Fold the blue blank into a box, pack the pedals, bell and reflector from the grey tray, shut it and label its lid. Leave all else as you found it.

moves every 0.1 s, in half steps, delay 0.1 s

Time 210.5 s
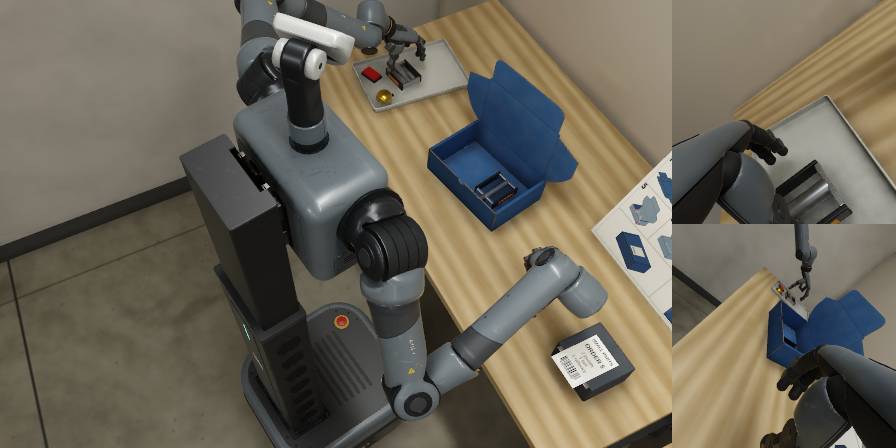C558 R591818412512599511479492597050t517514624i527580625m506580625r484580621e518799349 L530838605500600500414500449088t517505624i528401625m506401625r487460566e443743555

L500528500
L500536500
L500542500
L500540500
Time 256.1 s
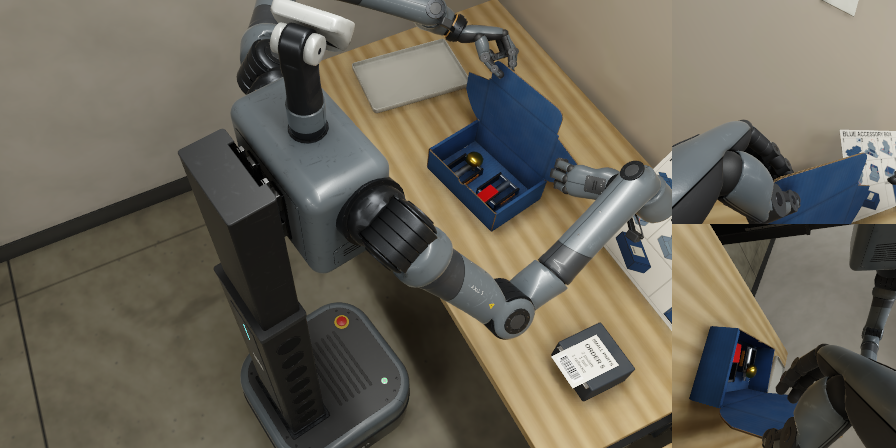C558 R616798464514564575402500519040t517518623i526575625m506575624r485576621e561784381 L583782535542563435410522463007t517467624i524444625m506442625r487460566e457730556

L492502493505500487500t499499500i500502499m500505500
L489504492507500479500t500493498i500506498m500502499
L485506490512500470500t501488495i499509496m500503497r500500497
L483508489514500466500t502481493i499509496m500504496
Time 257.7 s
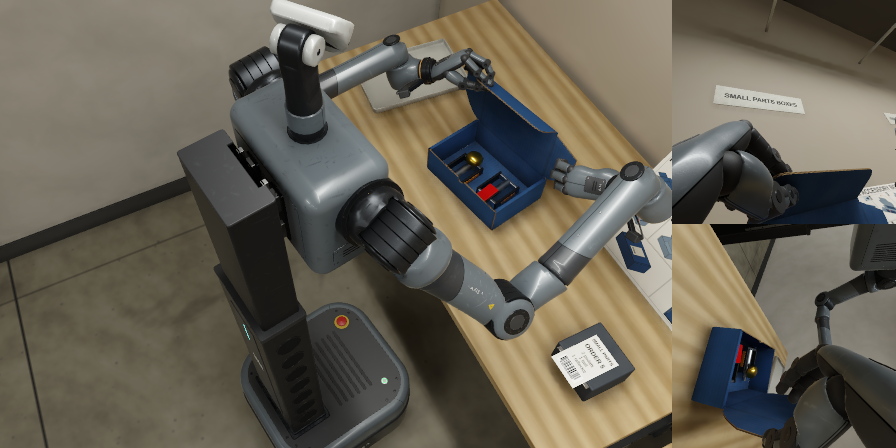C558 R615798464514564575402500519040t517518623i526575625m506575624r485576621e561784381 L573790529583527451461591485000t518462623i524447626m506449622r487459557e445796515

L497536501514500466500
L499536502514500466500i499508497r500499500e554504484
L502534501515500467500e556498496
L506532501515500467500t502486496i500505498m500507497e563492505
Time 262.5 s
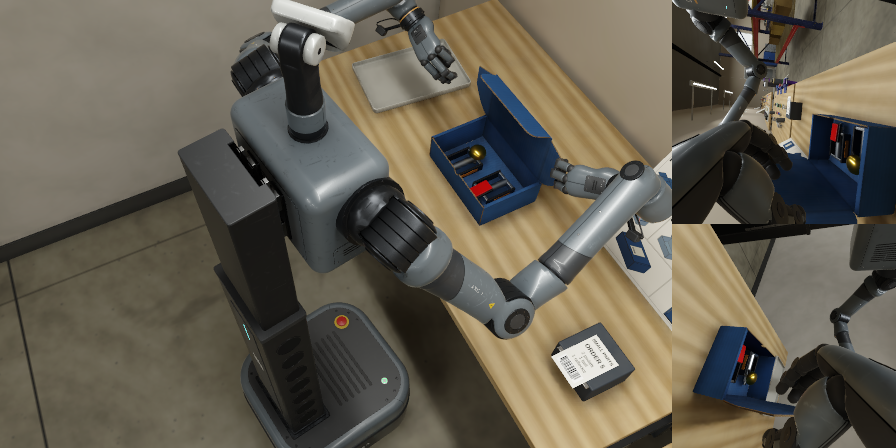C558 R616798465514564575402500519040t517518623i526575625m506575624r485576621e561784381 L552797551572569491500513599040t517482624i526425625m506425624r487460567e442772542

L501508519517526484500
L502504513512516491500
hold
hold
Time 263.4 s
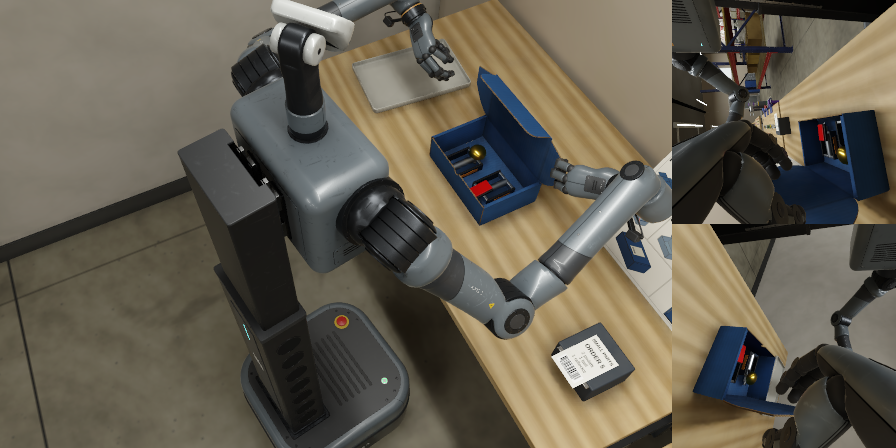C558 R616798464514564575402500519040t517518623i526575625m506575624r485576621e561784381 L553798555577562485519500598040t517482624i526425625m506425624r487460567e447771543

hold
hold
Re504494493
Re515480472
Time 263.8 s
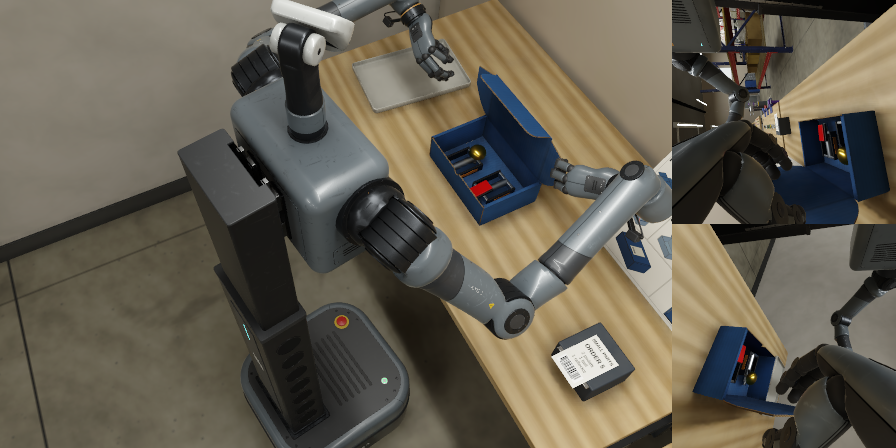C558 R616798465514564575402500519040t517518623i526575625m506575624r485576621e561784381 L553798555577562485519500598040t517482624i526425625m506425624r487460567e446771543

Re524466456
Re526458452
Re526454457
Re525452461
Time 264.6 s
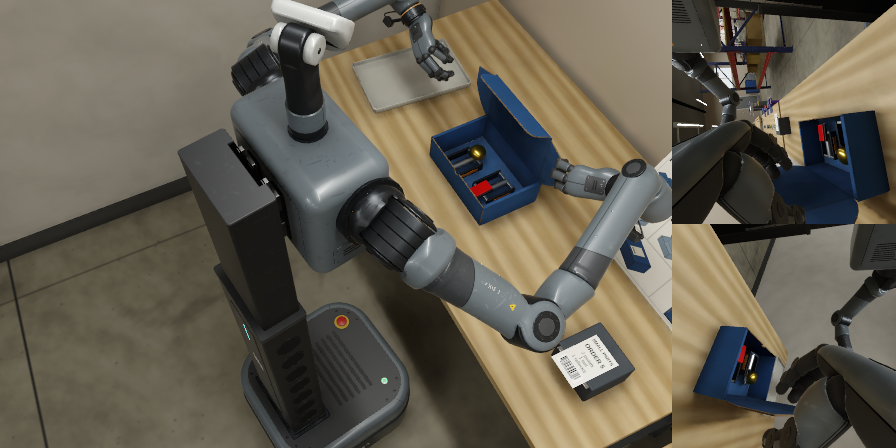C558 R616798464515564575402500519040t517518623i526575625m506575624r485576621e569770367 L553798555577562485519500598040t517482624i526425625m506425624r487460567e446771543

R477518513501512498500 L539514512500512500500
R458534527501524498500 L579528522500524500500
R464540537503524499500 L591532517502524501500
R480536541503516499500 L581534505502518501500
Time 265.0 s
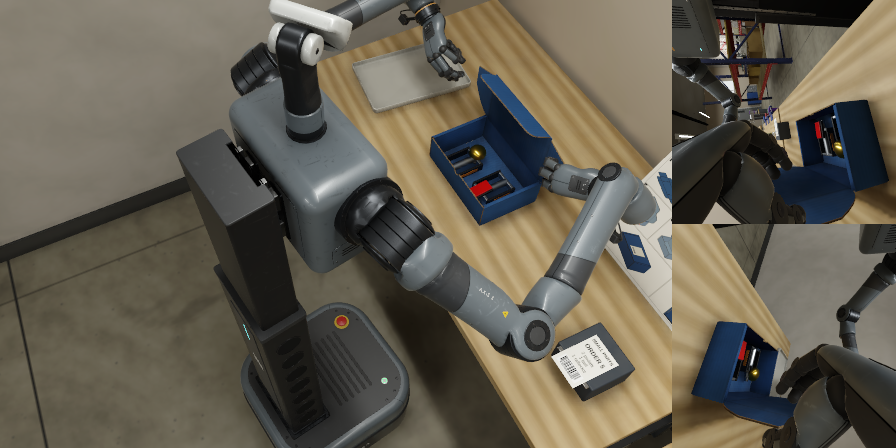C558 R610802468523564573404501529040t517519623i526575625m506575624r485576621e566773364 L562802558575562477529501596040t517482624i526425625m506425624r487460567e459769544

R493532542502508501500 L562534490502510501500
R501528539 L544530483
R502516526 L522520489
hold
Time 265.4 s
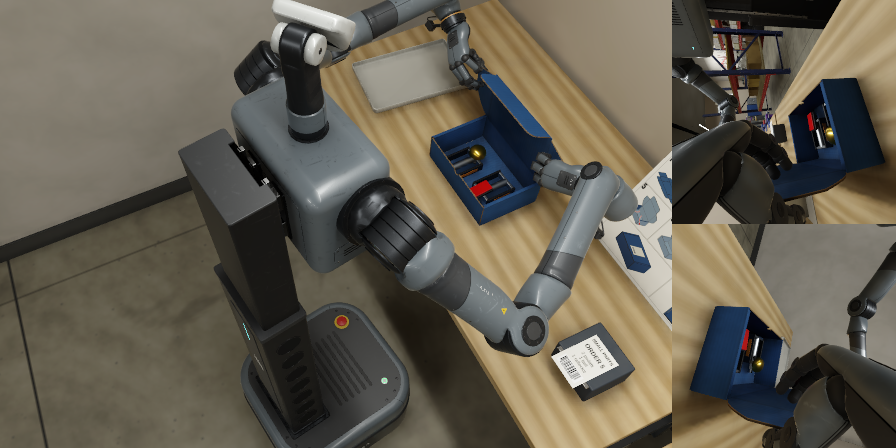C558 R610809477527563573406500535040t517519623i526575625m506575624r485576621e564777368 L575808555573563472535500594040t517482624i526425625m506425624r487460567e480765541

hold
hold
hold
hold
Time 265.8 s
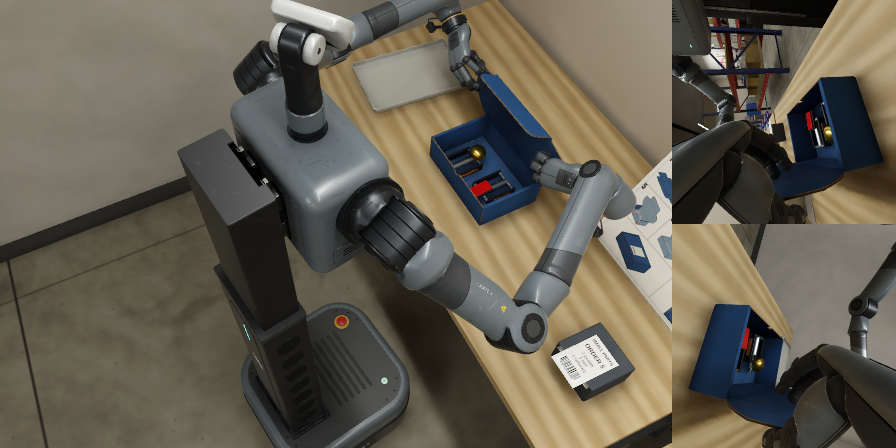C558 R610809477527563573406500535040t517519623i526575625m506575624r485576621e564777370 L575809555573563473535500594040t517482624i526425625m506425624r487460567e480765540

L500500500
R499498497
hold
hold
hold
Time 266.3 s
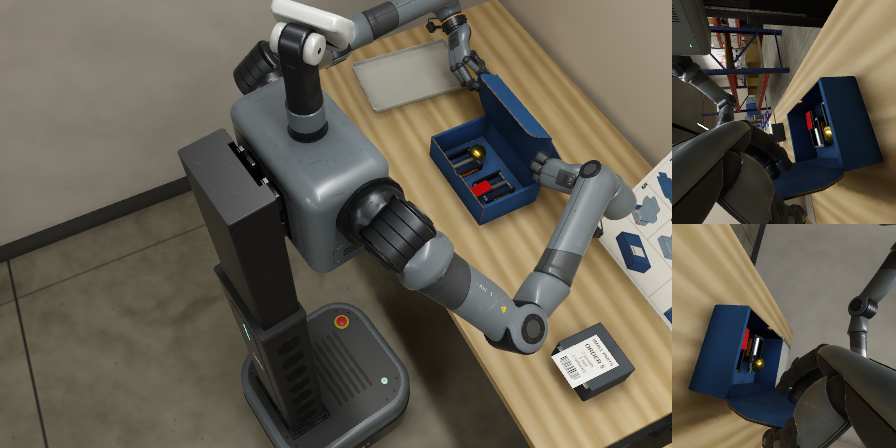C558 R610809477527563573406500534040t517519623i526575625m506575624r485576621e564777369 L575809555573563473535500594040t517482624i526425625m506425624r487460567e480765540

Rt500503500i500498500m500497500r500497500 Lt500498500i500503500m500502500
R498502499t500505500i500496500m500495500r500495500 L498500499t500495500i499506500m500505500
Ri500496500
Rt500499500i500496500m500495500r500495500 L496500498t500496500i499506500m500505500
R498500499500502500500t500498500i500496500m500495500r500495500e503496495 L496502498t500496500i499506500m500505500
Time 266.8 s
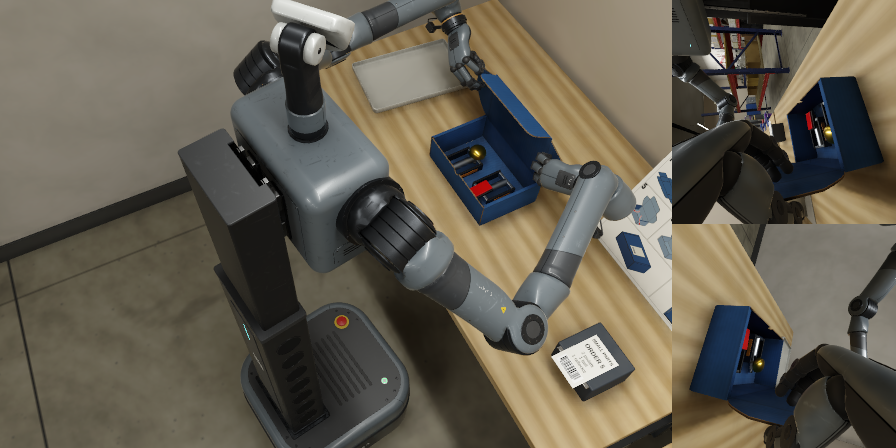C558 R610809477527563573406500535033t517522623i526571624m506571624r485571621e564777369 L575809555573563473535500594031t517478624i526430625m506429624r487460567e480765540

Ri500496500m500495500 L496502500t500496500i499506500m500505500
R497500501i500496500m500495500r500495500 Lt500495500i499506500m500505500
R496502500i500496500m500495500r500495500 L496500498t500500499i499506500m500505500
R494502499i500496500m500495500 L496500495t500501500i499506500m500505500
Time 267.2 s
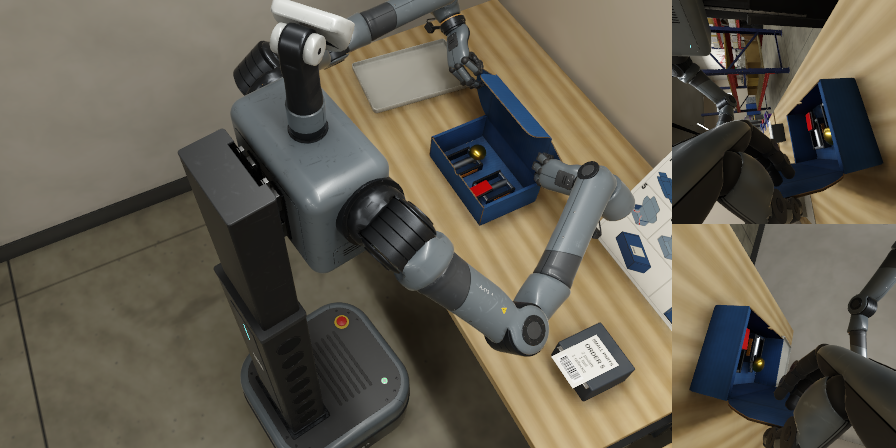C558 R609810477527563573406500535030t517520623i525566625m506565625r486565621e564777368 L574809555573563473535500594021t517474624i525438625m506435624r487460567e479766540

R494500499i500496500m500495500r500495500 L495500493i499506500m500505500
R491500500i500496500m500495500r500495500 L493500492i499507499m500505500
R488500501i500495500m500495500r500498500 L491500491i499507499m500505500
R487500500i500495500m500495500r500501500 L491500491m500505500
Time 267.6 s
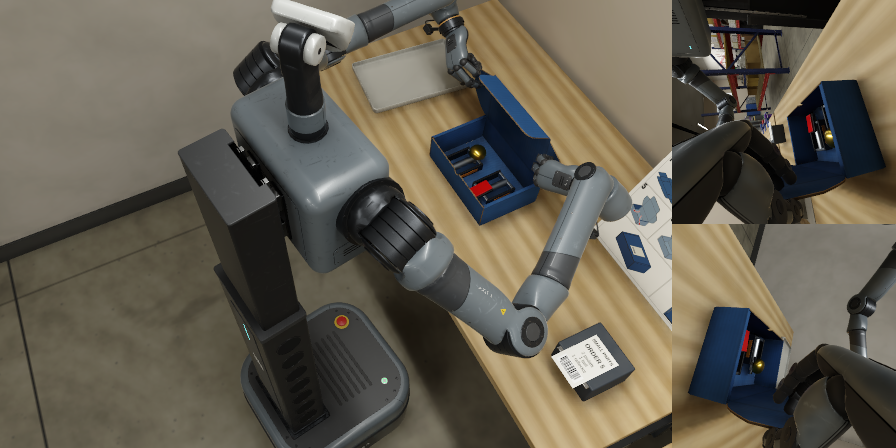C558 R608810477527563573406500535026t517518624i525562625m506559625r486560621e564777367 L573809554573563473535500594017t517476624i524445625m506441625r487460567e477767541

R486500501i500495500m500495500 L491500491m500505500
R486500501i500495500m500495500 L492500489t500496500i500499500m500501500
R486500501500502500500i500495500m500496500r500501500 L492500489t501487498i500503499m500503498r500500499
R485500503500506500500i500495500 L494500485500494500500t501479495i499506497m500505496r500500497
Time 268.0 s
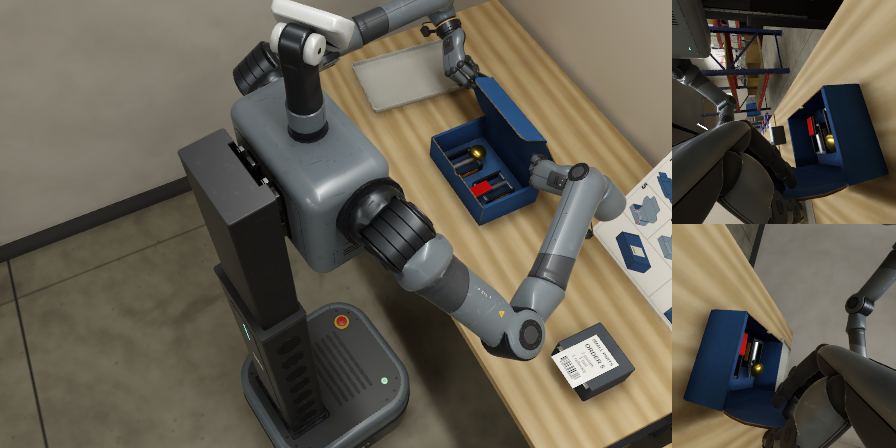C558 R605810477528563572407500536020t517518624i524556625m506553625r486562621e563778366 L571809552573563473535500594014t517477624i524448624m506444625r487460567e474769541

R484500505500514500500t500511499i500497499m500499499r500499500 L493498483500486500500t502477493i499509496m500509495
R479498509500524500500t501517497i500496497m500498498 L494498477500474500500t501482494m500510495r500500497
R475498514501532498500t501523495i500494496m500497497r500497499 L495496472500466500500t501485495i499506498m500511495r500500497e429526496
R474498515501536498500t501520495i500494497m500496498r500497499 L496496470498464499500i499507498r500500497
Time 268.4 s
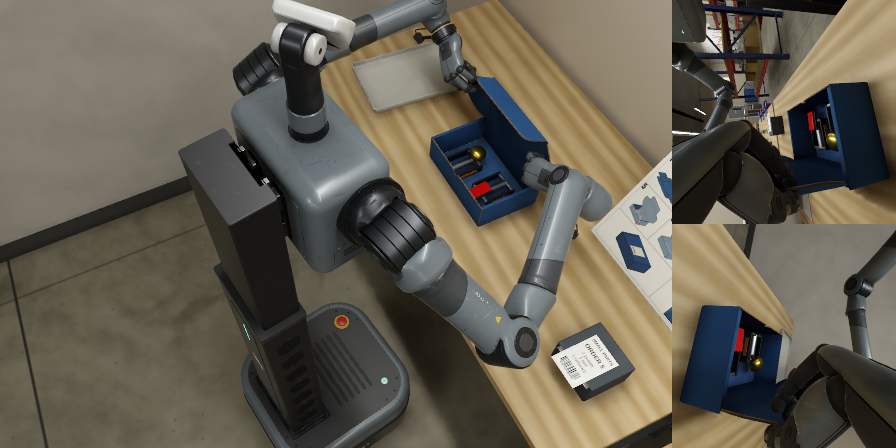C558 R602810478537564568412500547008t517526623i524550623m506551623r486561621e560779363 L570810549576563483522500598001t518467622i524453622m506447623r487459563e465773540

R474498515500538500500m500496498 L496498470498462499500t501485495i499508497m500509496r500500497
R474498518502538501500t501513497i500495499m500493498 L497498471500462500500t501483495i499509497m500507497r500500497
R476498519503538499500i499494498m500492497r500499500 L499498472500462500500
R478498520504538497500t501513497i499493498m500492497 L501500473499462497500r500499497
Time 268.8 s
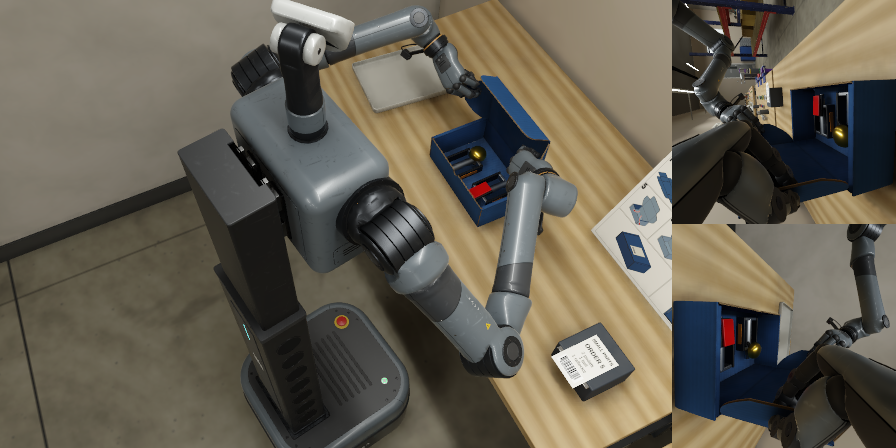C558 R598810481554564555428501569000t518532622i524547622m506549623r486559620e553783360 L569810543577563504495499600000t517468623i523454623m506450622r487459560e451778538

R482498520504538497500t501514496i499492497m500491497 L503502474500462496500
R484500521504538497500t501515496i499491497r500499500 L504502475500464496500
R484500521503538495500t501516495i499491497 L506504476500464496500t501482494i499509496m500504498r500499499
R486500522503538495500t501517495 L508504477502462496500
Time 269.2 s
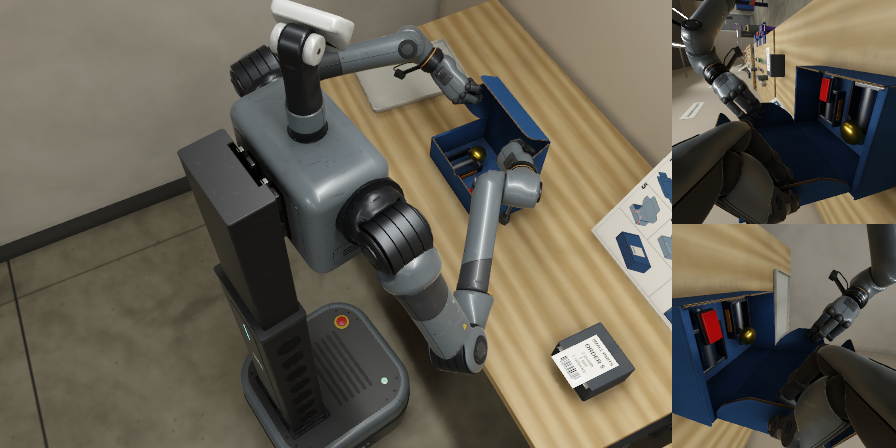C558 R595811484568562540449500586000t518531623i523546623m506546624r486558620e541794366 L570810539575562525468500595000t517468623i523454623m506451622r487458557e442782534

R487500520502536496500r500499500 L508504477502464496500
R491500513501524498500i499491496 L506502485499478497500
hold
Lm500503499r500499500
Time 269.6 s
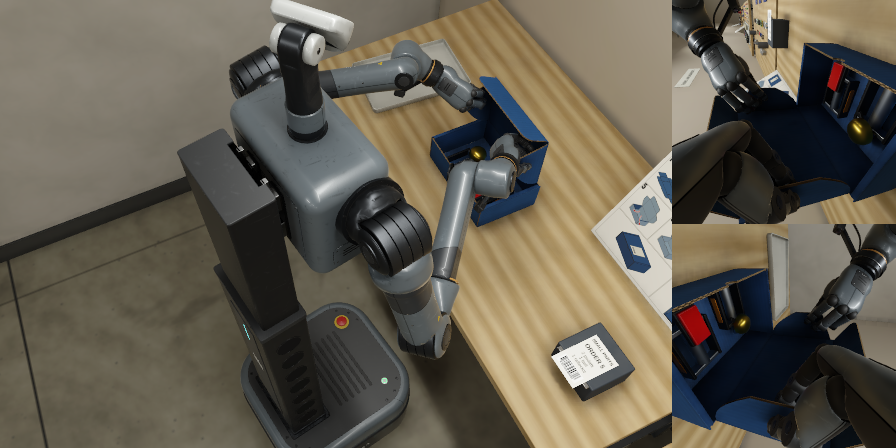C558 R593811487576560525468500595000t518531623i523546623m506546624r487557620e526802378 L570810536569560540450501587000t517468623i523454623m506451622r486458557e440788526

hold
R498502499502500496500 L497504496503500499500
R488512493505502487500 L489512492508502489500
R476522485508504477500 L477524483512504477500
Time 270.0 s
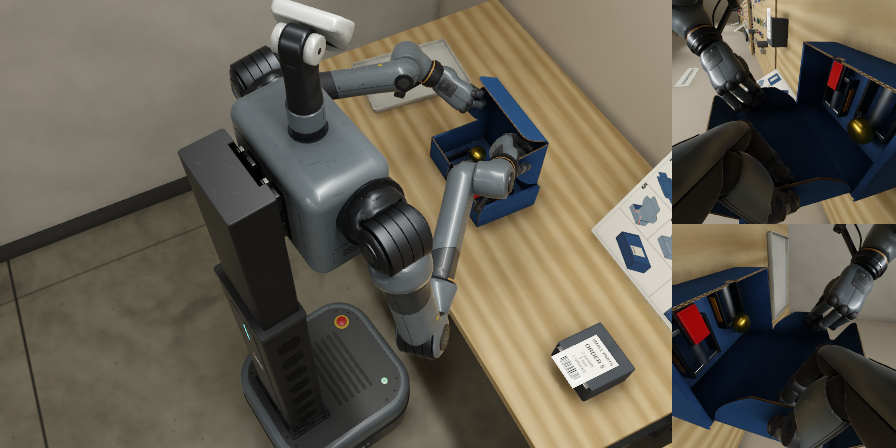C558 R592811487577558526469500595000t518531623i523545623m506546624r487557620e525802378 L570810535570558540450500587000t517468623i523454623m506452623r486457557e439788526

R471528482509502471500 L472530480514504474500
R472532485510500469500 L473532483515504472500i499510495m500501499
R477536488510498469500 L476536485515506472500
R477540488510498469500 L479538484515506472500
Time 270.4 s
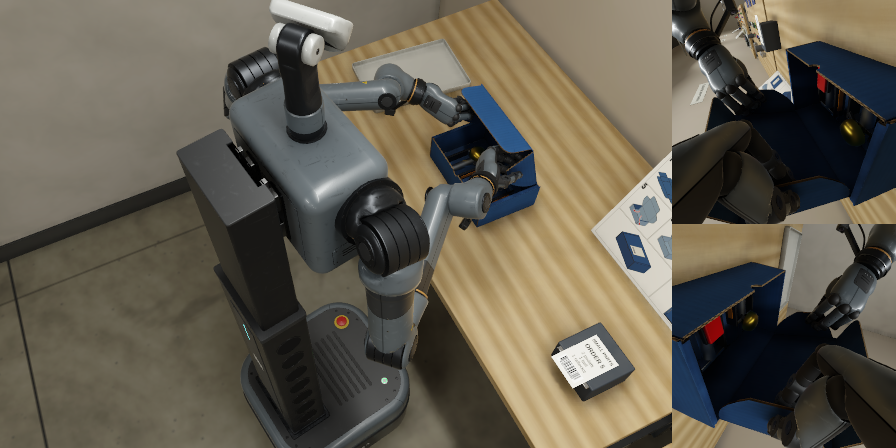C558 R587816484588539529469500595000t517531623i523545623m506546624r487557620e510803374 L565815532582539543453501588000t517468623i523454624m506452622r486457557e429789522

R482542488509496471500t501518494i499491495m500495497r500499500 L483540486514506474500
R485544490508494473500 L484542491513506475500e517406603
R490546490510494473500 L483546502513504475500i499513494m500500501e536416590
R490546490510494473500 L481546506513504475500e538458548
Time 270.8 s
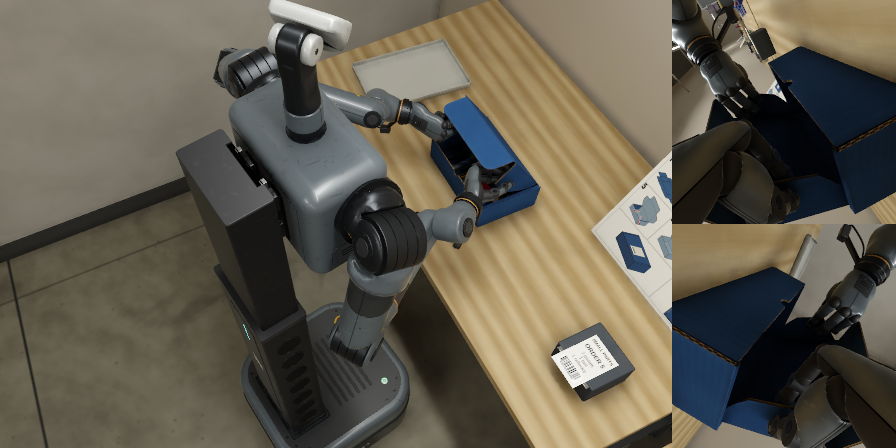C558 R582823481593517534466500594000t517531623i523545623m506545624r487556620e494801375 L561822530589517542457500590000t517467623i524453624m506452622r486457557e426776534

R492532493506496481500 L488532501510504482500
R497516496 L496514498504504493500
hold
hold
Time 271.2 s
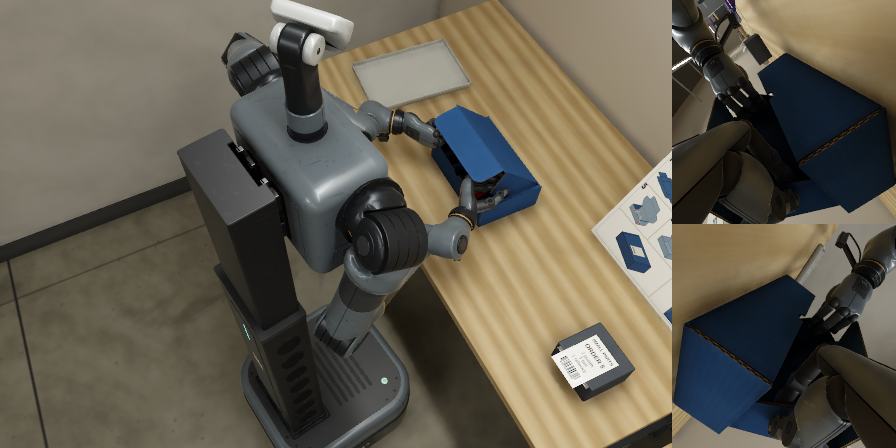C558 R581827480593505537463501593000t517531623i523545623m506545623r487556620e486800380 L558827530591505540460500591000t517467623i524453624m506451623r486457557e432771540

Rt501515496i499491496m500497499r500499500
Rt500506498i500496498m500499499
Rt500499500i500501500m500501500r500501500
Rt500499500r500502500 Lt500484494i499514493m500501499
Rt500499500i500502500m500502500r500503500
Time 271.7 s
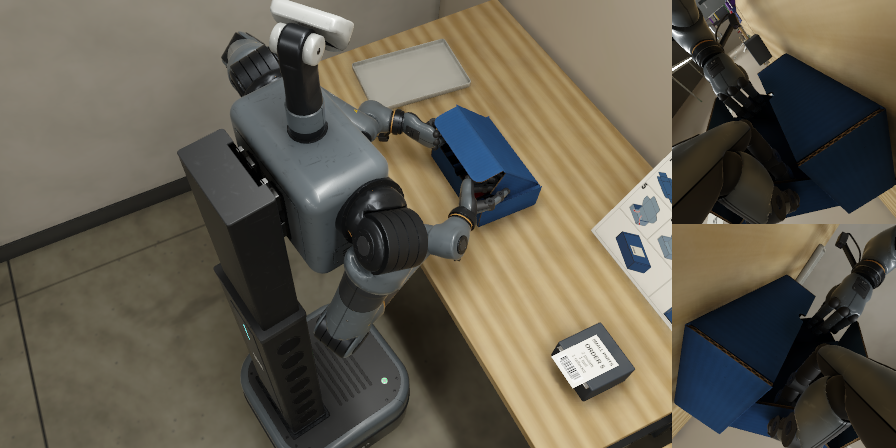C558 R581827480593505536463501593000t517530623i523546623m506546624r487555620e486800380 L558827530591505540460500592000t517467623i524453624m506451623r486457557e432771540

Rt501499500i500503500m500503500r500503500
Rt501497499i501506500m500505500r500505500
Rt501491500i502517502m500513501r499510501
Rt501485500i502518502m500524502r499511501
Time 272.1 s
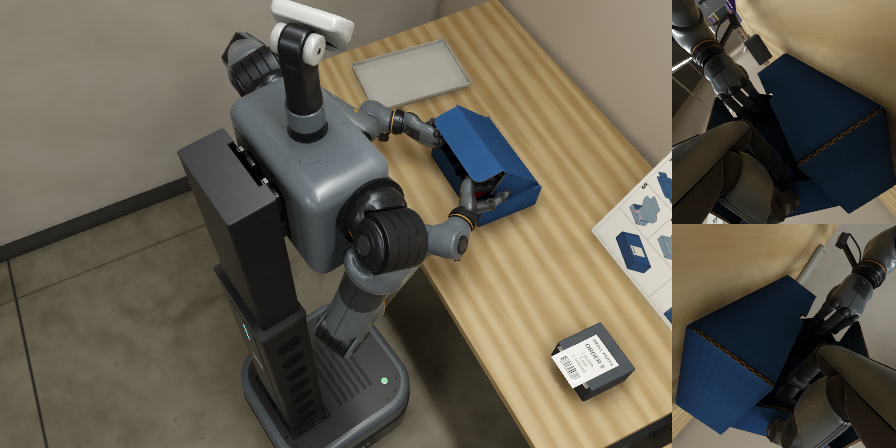C558 R581828480593506536463501593006t517527623i524549623m506549624r486559620e486800380 L558827530591505540460500592000t517467623i523453624m506451623r486457557e432771540

Rt500483501i502521502m500526501r499514501
Rt500483500i502522500m500524500r498517500
Ri502519500m500516499r499513500
Rt500495500r499510500
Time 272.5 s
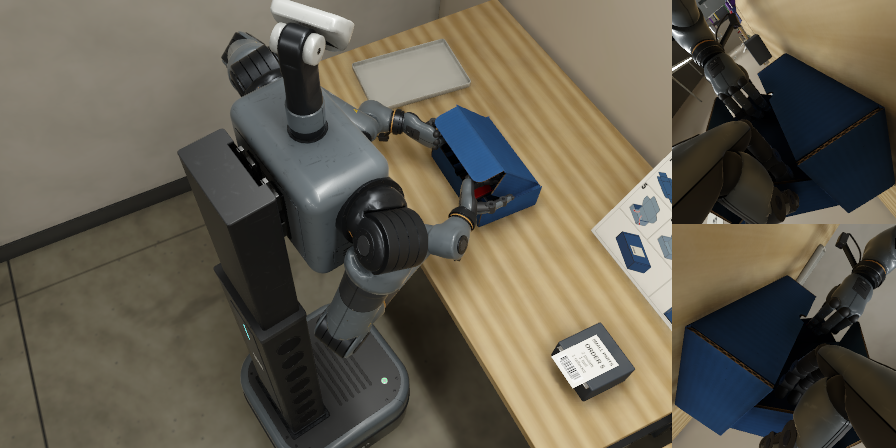C558 R581828480593506536463501593048t517510624i526573625m506576625r485575621e487800380 L558827530591505540460500592000t517467623i523453624m506451623r486457557e432771540

Rt500501500 Lt501484495i499515493m500500501
Rt500503500m500501500
Rt500504500
Li499513494m500506496
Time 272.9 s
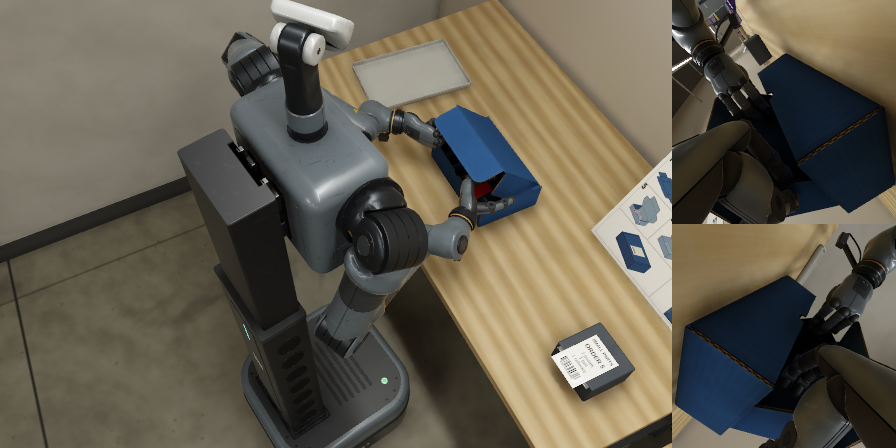C558 R581828480593506536463501593063t517506623i527585625m506585624r484585621e487800380 L558827530591506540460500592000t517467623i523454624m506451624r486457557e432771540

hold
R498498499
R474500486500500504500 Lt501482494i499513493m500503497
R442502469498500508500
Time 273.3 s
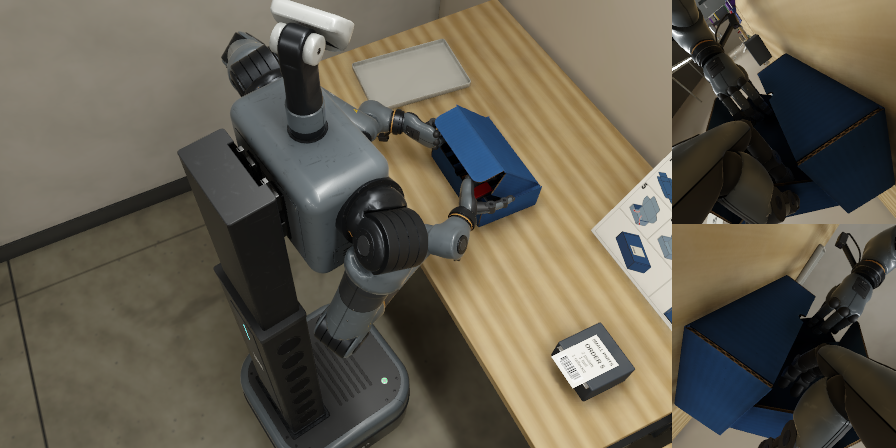C558 R580827480593506536463501593060t517508623i527585625m506585624r484585621e486800380 L558827530591506540460500592000t516468623i523454623m506453622r486457557e432771540

R428502457496502512500
R433500452495502513500
R465498447493506521500
R505496439489510528500 L501500498
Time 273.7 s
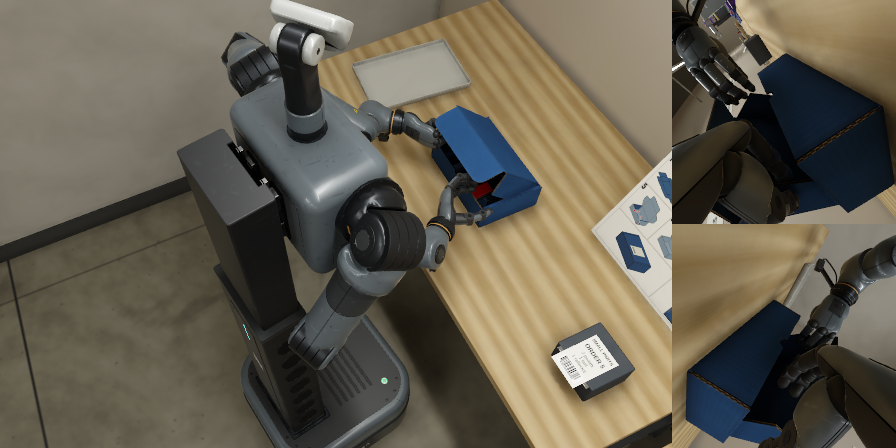C558 R566828471592516535465500593060t517508623i527585625m506585624r484585621e475794372 L558827530591506540460500592000t516468623i523454623m506452622r486457557e432771540

R530494437487512532500
R538490439487514532500 Lt502483495i499514493m500503499
R537486452491514534500
R538480468493514535500e572504459
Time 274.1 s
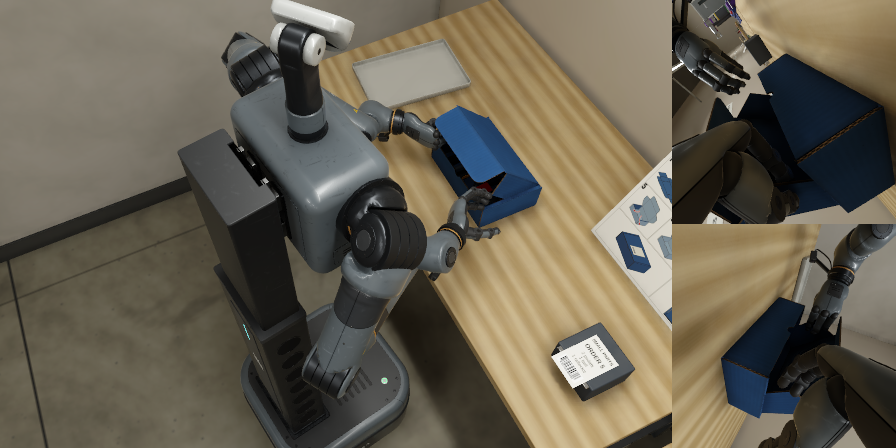C558 R571827457588540524473501596060t517508623i527585625m506585624r484585621e482792357 L558827530591506540460500592000t516467623i523454623m506452622r486457557e432771540

R538474484497512535500e573508478
R539470496501512537500e575512493
R538468500501514537500e573514503
R540468501502514535500
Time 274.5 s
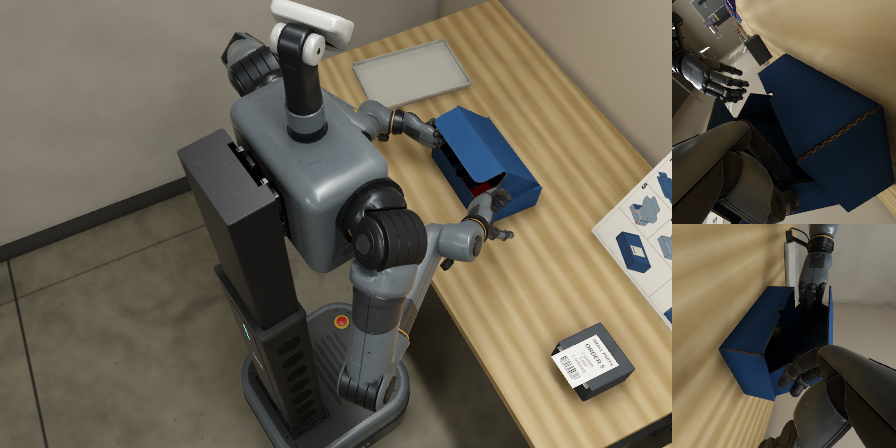C558 R579822454576563516483496598060t517508623i527585625m506585624r484585621e497793351 L558827530591506540460500592000t516467623i523454623m506452622r486457557e431771540

R540470501502514535500
R540470501502512535500
R536466506502514535500
R530464512502516535500
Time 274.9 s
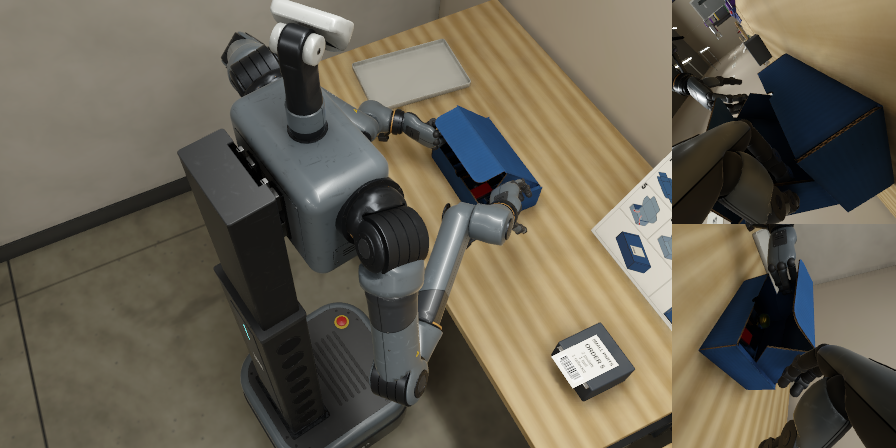C558 R587816454559580510494492600060t517508623i527585625m506585624r484585621e512796354 L558827530591506540460500592000t516467623i523454623m506452622r486457557e431771540

R521460520503520533500
R512454529502522530500
R500450541501524528500
R493446551500528525500 Lm500502499
